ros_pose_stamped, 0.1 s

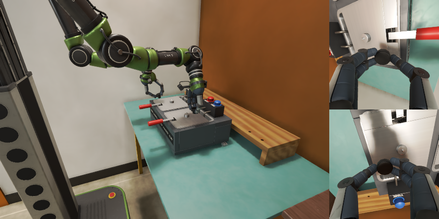R 612 -156 973, 2 7 -100, 9 99 7, 24, tips 0 -21 145, 12 20 146, -12 20 146. L 524 137 958, 43 -8 -90, -88 21 -43, 24, tips 0 20 145, 12 -22 146, -12 -21 146. Base. Camera 230 -802 1321, 30 85 -43, 94 -35 -3
right_pose: {position: {x: 0.6117, y: -0.1557, z: 0.9725}, orientation: {x: 0.044, y: 0.998, z: 0.036, w: 0.006}}
right_gripper: {position: 0.0242}
right_thumb: {thumb_x: 0.0000, thumb_y: -0.0214, thumb_z: 0.1445}
right_index: {index_x: 0.0115, index_y: 0.0201, index_z: 0.1462}
right_middle: {middle_x: -0.0115, middle_y: 0.0198, middle_z: 0.1461}
left_pose: {position: {x: 0.5240, y: 0.1373, z: 0.9579}, orientation: {x: -0.605, y: 0.765, z: -0.166, w: 0.147}}
left_gripper: {position: 0.0239}
left_thumb: {thumb_x: 0.0000, thumb_y: 0.0195, thumb_z: 0.1445}
left_index: {index_x: 0.0115, index_y: -0.0219, index_z: 0.1462}
left_middle: {middle_x: -0.0115, middle_y: -0.0210, middle_z: 0.1464}
base: {forward: 0.0000, left: 0.0000, turn_left: 0.000}

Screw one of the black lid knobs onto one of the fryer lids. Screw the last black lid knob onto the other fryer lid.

right_pose: {position: {x: 0.6013, y: -0.1087, z: 0.9747}, orientation: {x: 0.096, y: 0.995, z: 0.040, w: 0.004}}
right_gripper: {position: 0.0096}
right_thumb: {thumb_x: 0.0000, thumb_y: -0.0054, thumb_z: 0.1386}
right_index: {index_x: 0.0115, index_y: 0.0080, index_z: 0.1419}
right_middle: {middle_x: -0.0115, middle_y: 0.0078, middle_z: 0.1419}
left_pose: {position: {x: 0.5377, y: 0.1305, z: 0.9620}, orientation: {x: -0.726, y: 0.656, z: -0.171, w: 0.111}}
left_gripper: {position: 0.0094}
left_thumb: {thumb_x: 0.0000, thumb_y: 0.0055, thumb_z: 0.1395}
left_index: {index_x: 0.0115, index_y: -0.0081, index_z: 0.1422}
left_middle: {middle_x: -0.0115, middle_y: -0.0073, middle_z: 0.1423}
base: {forward: -0.0001, left: 0.0000, turn_left: 0.000}
